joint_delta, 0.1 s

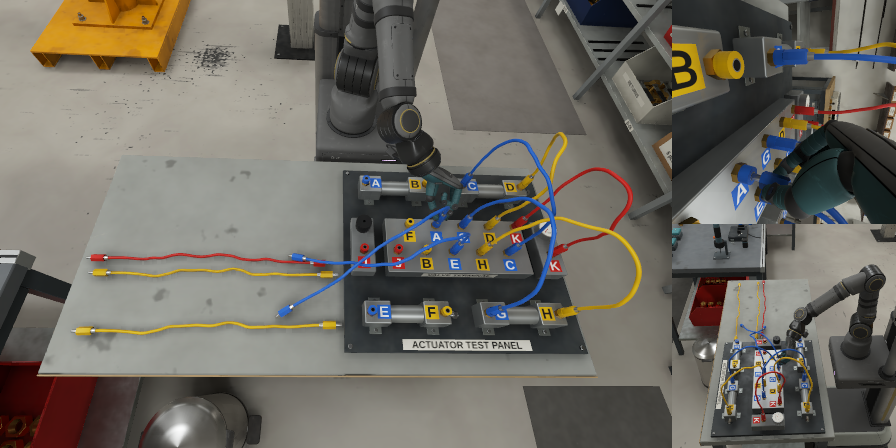R joints 16 -5 27 131 78 36 -158, 442 176 911, 66 7 -75, -10 99 0, 2, tips 14 30 104, 13 50 105, 5 38 52. Torso joints 429. Base. Camera 755 -71 1482, -45 4 -89, -2 100 5

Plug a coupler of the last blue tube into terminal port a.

R499504500504509496488498t501525488i505474487m500500501 B500500500
